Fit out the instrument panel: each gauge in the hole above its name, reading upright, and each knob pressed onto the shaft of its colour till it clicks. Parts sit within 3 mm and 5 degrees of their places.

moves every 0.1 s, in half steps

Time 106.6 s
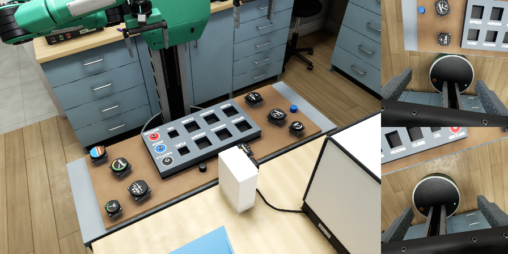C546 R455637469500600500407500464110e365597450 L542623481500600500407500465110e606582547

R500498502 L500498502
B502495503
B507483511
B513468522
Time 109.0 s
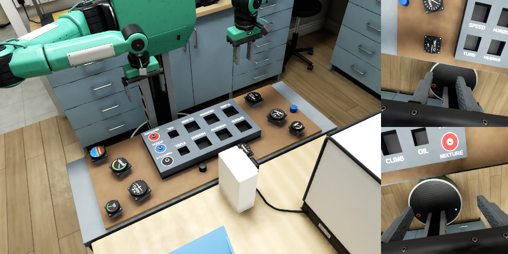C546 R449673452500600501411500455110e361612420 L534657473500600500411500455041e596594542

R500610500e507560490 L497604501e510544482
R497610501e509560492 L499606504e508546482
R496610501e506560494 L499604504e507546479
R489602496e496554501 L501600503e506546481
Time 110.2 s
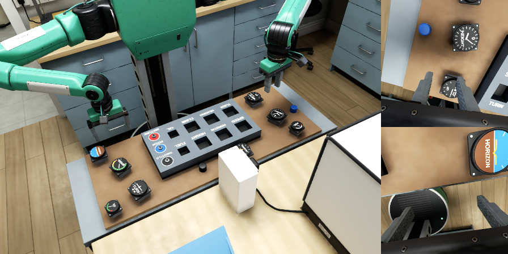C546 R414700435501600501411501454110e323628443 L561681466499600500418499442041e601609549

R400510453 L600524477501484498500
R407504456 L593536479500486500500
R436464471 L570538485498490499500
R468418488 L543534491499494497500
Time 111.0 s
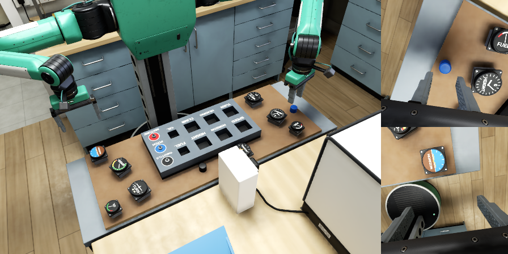C546 R395674425500600500411500455110e309626461 L583690460501600500425500434041e603614549

R503386503
R501386504
R501386504e518476476
R503388503e524470470
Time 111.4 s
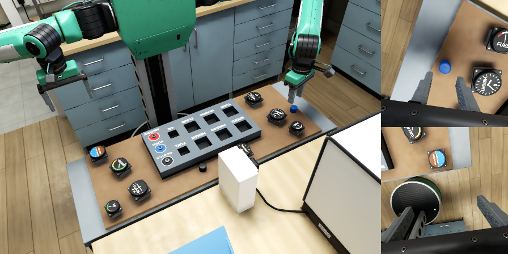C546 R395650425500600500411500454110e311623458 L582690460501600500425500434041e603614549

R503402503e524468472
R501424503
R501456503
hold
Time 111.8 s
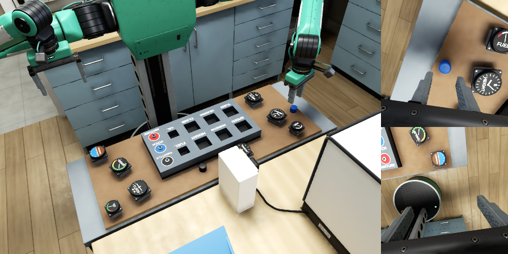C546 R395637425500600500411500455110e314618454 L583690460501600500425500434041e603614549

R499498504
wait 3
L499498504
R501496504
hold
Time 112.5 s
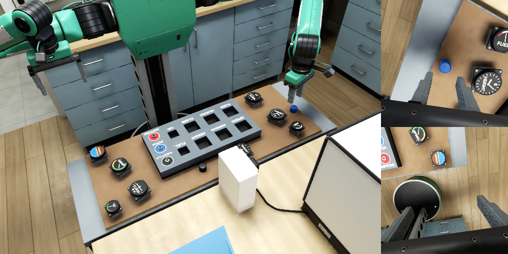C546 R395637426500600500411500455110e314618454 L582690460501600500425500434041e603614549

hold
R499500502 L501498503
hold
L502514501499498502500
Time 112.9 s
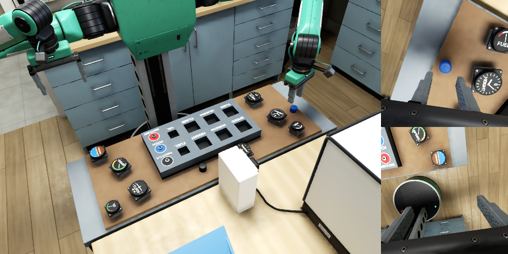C546 R395637426500600500411500455110e314618454 L583690460501600500425500434041e603614549

L503542497
L506558496e498520480
L503556499e497514482
L500538500
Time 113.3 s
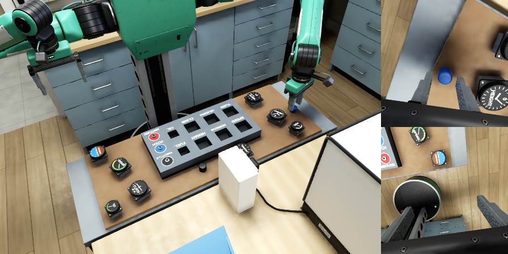C546 R395637426500600500411500455110e314618454 L583700459500600500426500433041e602617547

hold
L499500502
hold
hold
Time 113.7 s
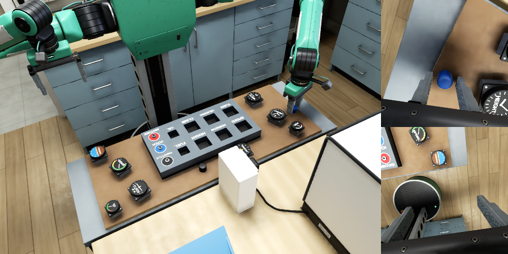C546 R395637426500600500411500455110e314618454 L583702460500600500426500433041e602618546

L499498502500500500460
hold
hold
hold
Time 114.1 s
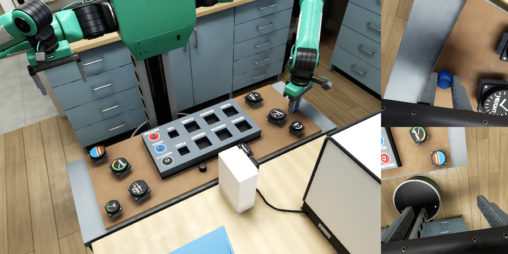C546 R395637426500600500411500455110e314618454 L583702460500600500426500433024e602618546

L497486501
L490466497
L471446491
L443434480
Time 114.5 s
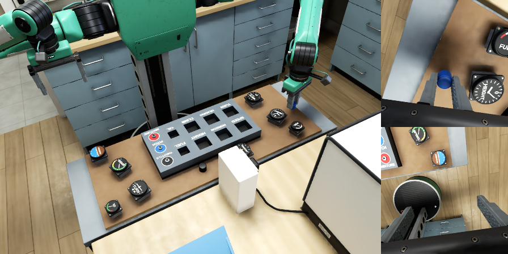C546 R395637426500600500411500455110e314618454 L579695458500600500426500433024e602616546

L417442469
L403458463
L399476461e471478428
L397480461
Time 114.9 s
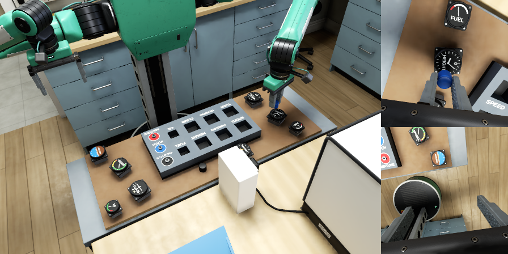C546 R395637426500600500411500455110e314618454 L562688451500600500426500433024e598611535

L397482461
L397486461
L397488461
L395488460e448488420
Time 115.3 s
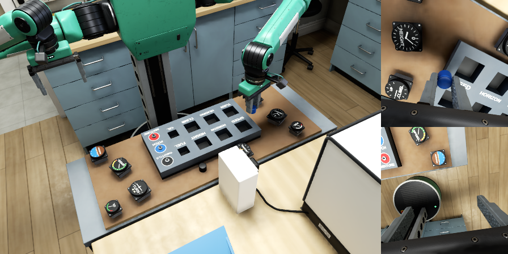C546 R395637426500600500411500455110e314618454 L540685442500600500426500433024e590609519

L397488461
L397490461
L397492461
L397492461
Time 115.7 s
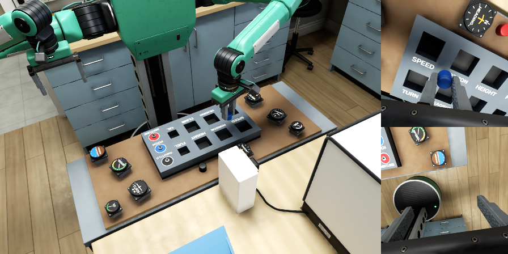C546 R395637426500600500411500455110e314618454 L516683432500600500426500433024e577607503

L397494461498500499500e424496429
L397496461
L397496461
L397498461
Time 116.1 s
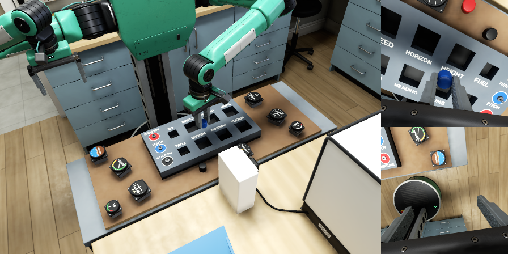C546 R395637426500600500411500455110e314618454 L494682424500600500426500433024e561607489

L399498461
L397498461
L397500461e403512454
L397504461e394514456
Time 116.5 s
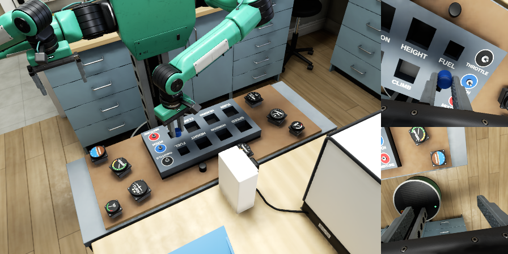C546 R395637426500600500411500455110e314618454 L472683415500600500426500433024e542609479

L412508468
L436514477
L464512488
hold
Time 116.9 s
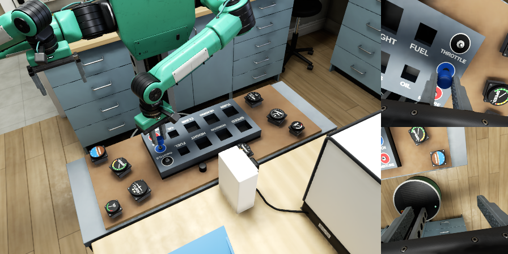C546 R395637426500600500411500455110e314618454 L460685410500600500426500433024e528613474

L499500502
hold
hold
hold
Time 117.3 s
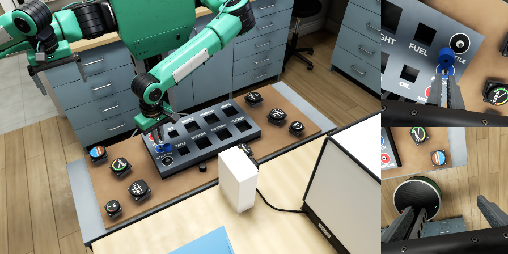C546 R395637426500600500411500455110e314618454 L460685410500600500426500433000e527613473

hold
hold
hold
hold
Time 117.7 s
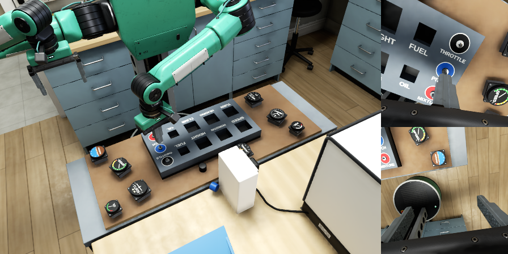C546 R395637426500600500411500455110e314618454 L460685410500600500426500433000e527613473

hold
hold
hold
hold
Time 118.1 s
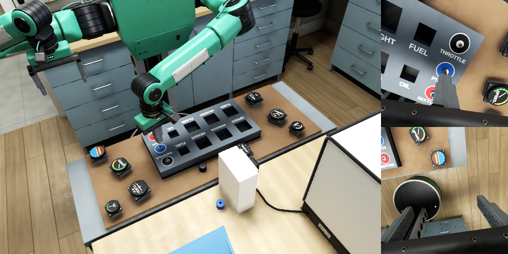C546 R395637426500600500411500455110e314618454 L460685410500600500426500433000e527613473

hold
R522496490502510494460 L503520503500502500540
R548498475504522489460 L512538508500500500540
R576506459505536485460 L546518519500498500540
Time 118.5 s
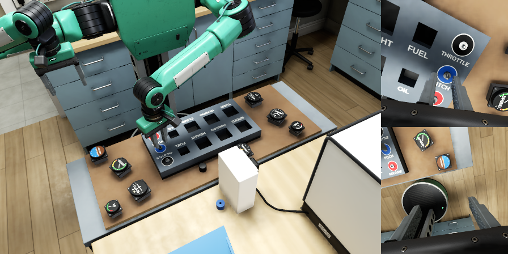C546 R401637422505600502407506464071e316617452 L462690411500600500426500433036e528615473

R592512450508544482460 L581482528500496500540
R601518446511548478500 L604470537499496502528
R601522446511548478500 L606480542
R597526445511548478500e547492458 L606488542500496500500e590482546
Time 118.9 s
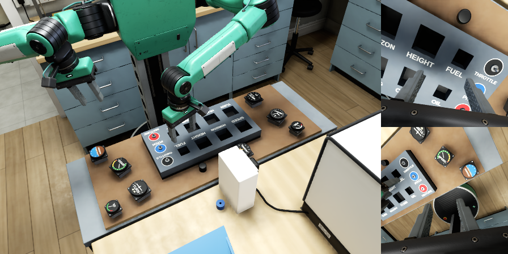C546 R422642410520598506402521498042e326614441 L483686418499600499427499432072e547611480

R595530444514546477500e546494460 L605492540e580482547
R593534446517546478500 L607492540501496498500
R592538448519544481500 L607494540500496500500
R594542448519542481500 L609496541500496500500
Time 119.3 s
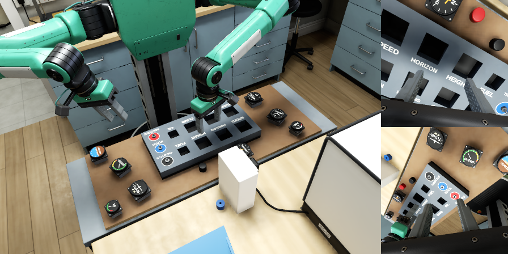C546 R441650399536593509411532532042e336614433 L505685426500600499429499430072e565608492

R592544448519542481500 L609498541502496501500
R590548449521540481500 L607500540503496499500
R587550450523538482500e560520465 L605502540501496498500e558500561
R585554450524538483500e563522466 L607504540500496500500e558502567
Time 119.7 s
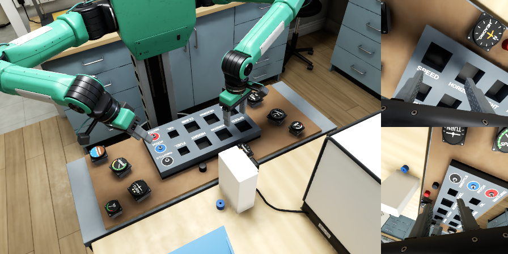C546 R460660388550586512428534560042e347618426 L527685434500600499431500428072e579608505

R585554452526536483500 L607504540500496500500e554504568
R584556453526534485500 L607508540500496500500
R582560453526534485500 L605508538500496500500
R580562454526532485500 L607510540500496500500
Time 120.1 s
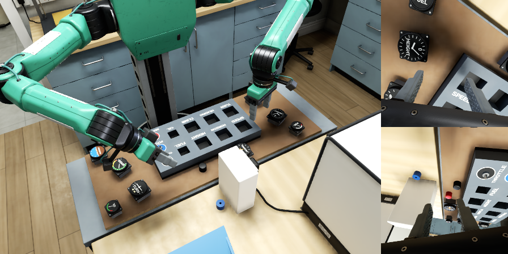C546 R475671379560578514446527580042e361625419 L547687440500600499433499426072e591609521

R578564454528530486500 L601512539501496498500
R577564455528530486500 L580514532e523508545
R575568455528528486500 L554514521500498500500
R573570456530526486500 L526508510500498500500
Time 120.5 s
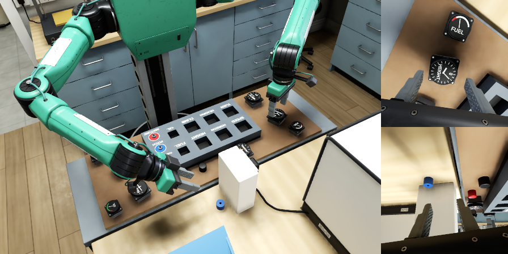C546 R493687368572568516468511594042e377636416 L565690447500600499435499424072e597611532

R566570458527524488500
R550560470520518492500
R528544484513512494500
R513522494
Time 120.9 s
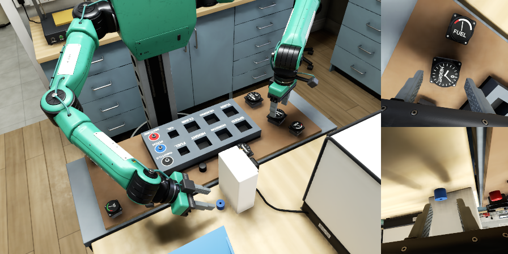C546 R502699362577561517479499598042e391647416 L565691447500600499435500424072e597612532

hold
hold
L499498502
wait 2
R497496501
hold
R497496501
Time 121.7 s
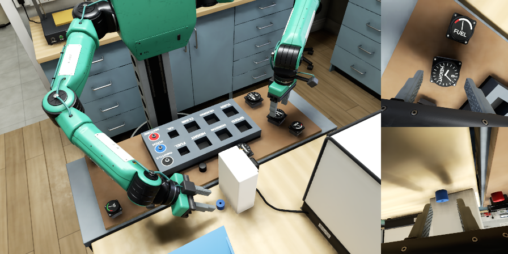C546 R503699362577561517479499598042e392648416 L565691447500600499435500424072e597612532

hold
hold
R512510502
R525520500
R530526503
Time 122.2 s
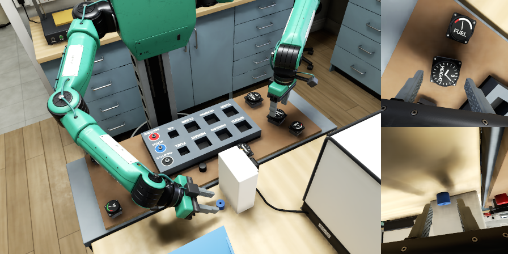C546 R506702362577561517479499598042e395649416 L565691447500600499435500424072e597612532

R527520507
R519514506
R511506506
R503502503
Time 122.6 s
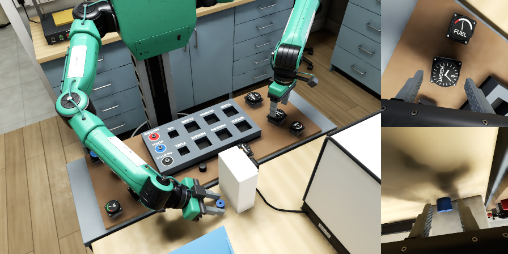C546 R510705362577561517479499598042e400651417 L565691447500600499435500424072e597612532

hold
hold
hold
R499498504500500500460
R499498502500500500460
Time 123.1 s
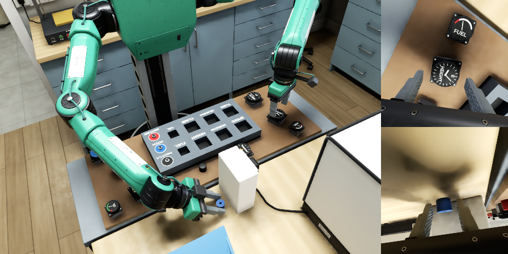C546 R510705363577561517479499598029e401652417 L565691447500600499435500424072e597612532

R499498502500500500460
hold
R492486504
R480466504
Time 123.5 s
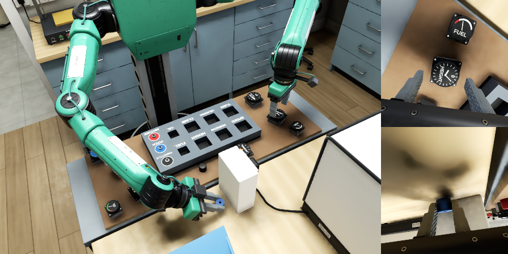C546 R509704363577561517479499598025e400651417 L565691447500600499435500424072e597612532

R465444512499498502500e459462491
R451430528499496504500
R449432542496488513500
R455446549492476525500
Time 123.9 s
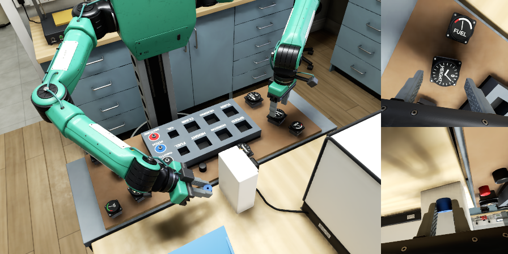C546 R501692367574565518476500597025e387641415 L565691447500600499435500424072e597611532

R465462550490468532500
R470472547488464536500
R470478547486464537500
R472480548481464538500
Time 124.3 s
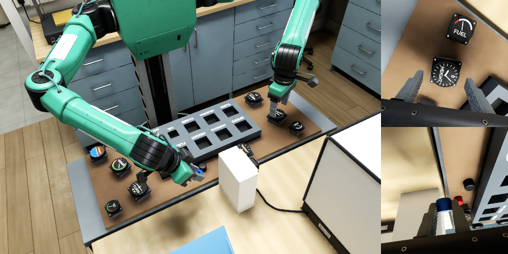C546 R494686377551582526454500589025e388629414 L565691447500600499435500424072e597611532

R474482548478462537500
R476484549476462534500
R477488547473462533500
R477492547471462533500e523448505
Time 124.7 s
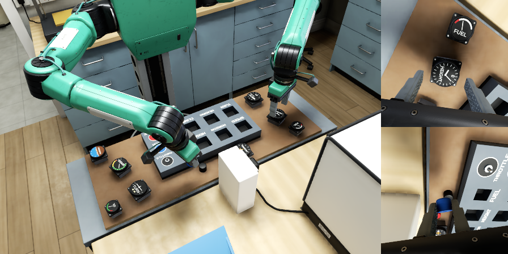C546 R489683387519597518429500571025e392619414 L565691447500600499435500424072e597611532

R478492550467460529500e523450505
R480494550466460527500e521454507
R480498550465462524500e518456508
R480498548464462522500
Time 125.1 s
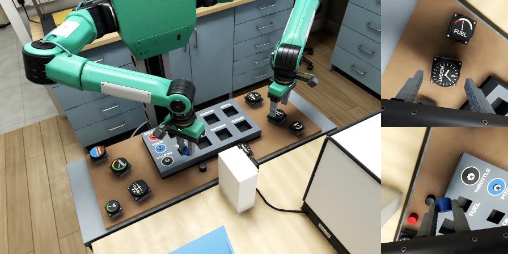C546 R484683397498600495412500548025e395608416 L565691447500600499435500424072e597611532

R482500549460462519500
R484502550459462516500
R486506550460462514500
R488508551458462512500
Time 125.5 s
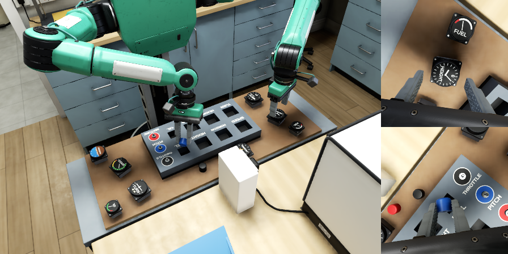C546 R482684406492595468403500525025e398600418 L565691447500600499435500424072e597611532

R492514552460464508500
R496518553461464504500
R499524550468470502500
R504524541479482500500
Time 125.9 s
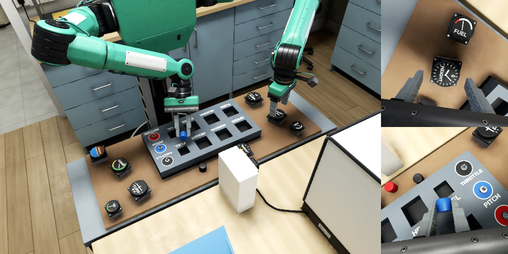C546 R481688418501581441400500499025e405596419 L565691447500600499435500424072e597611532

R503520528492492499500
R500510513497498501500
hold
R497498501
hold
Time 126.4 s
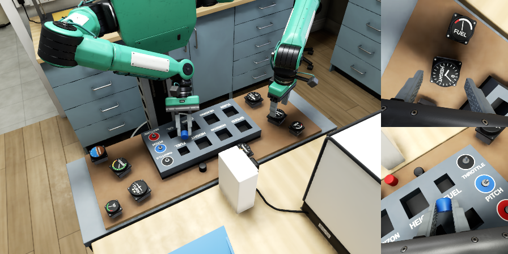C546 R481690420501579439400499497025e409598419 L565691447500600499435500424072e597611532

R499502502
R499510502
R497512501
R497510501
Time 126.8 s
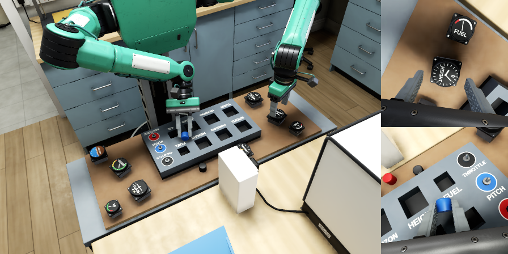C546 R482692420501579439400499497025e409599419 L565691447500600499435500424072e597611532

R497504501
R497502501
hold
hold
R497500501500500500515
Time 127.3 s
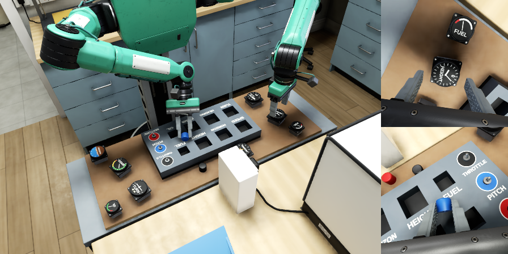C546 R482693420502579439400500497025e410599419 L565691447500600499435500424072e597611532

hold
hold
hold
R497496501505500497500
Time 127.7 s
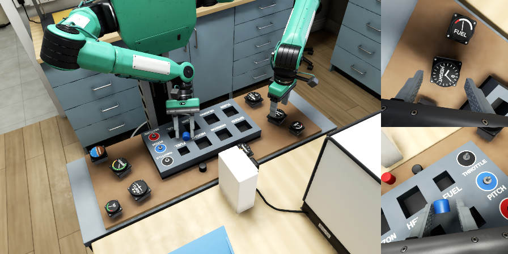C546 R481693420501579439400499497040e410600419 L565691447500600499435500424072e597612532

R499494502515500499500
R499494502528500498500
R497494501540500500500
R497496501546500500500
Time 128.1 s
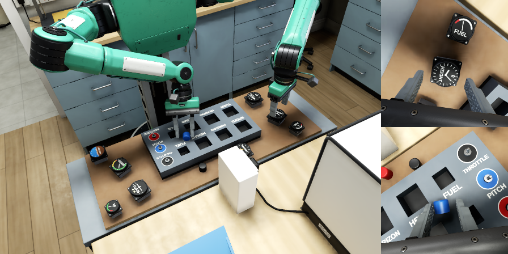C546 R482692420502591458400500497040e402600418 L565691447500600499435499424072e597611532

R497496501548500501500
R497496501548500501500
R497496501548500501500
R497498501548500501500e483534493
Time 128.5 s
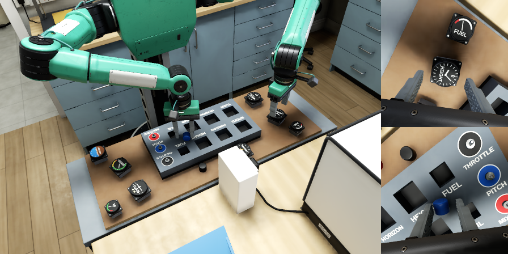C546 R481692420501600492400501497040e394605416 L565691447500600499435500424072e597611532

R497498501548500501500
R499498502548500501500
R497500501548498501500
R497500501547498503500
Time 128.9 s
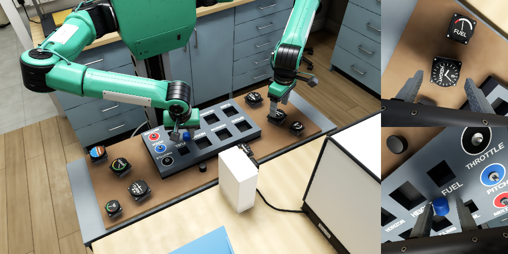C546 R481692420500596526400501497040e391613415 L565691447500600499435500424072e597611532

R497498503547500503500
R499498504548500501500
R499500504548500501500
R499502502547500503500
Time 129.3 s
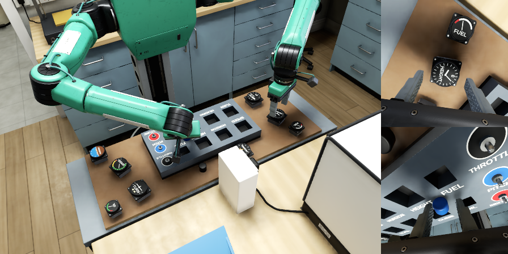C546 R482692420498582558400500497040e393624414 L565691447500600499435500424072e597611532

R499502502547500503500e535552501
R497502503542500501500
R497502503534500500500
R497500501521500500500
